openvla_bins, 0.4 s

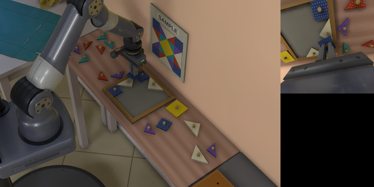R -26 -93 1975, 2 65 76, -66 -56 50, 9. Base. Camera 1496, -1 -65 -76

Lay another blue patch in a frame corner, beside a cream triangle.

150 141 116 127 91 85 1 128 128 128
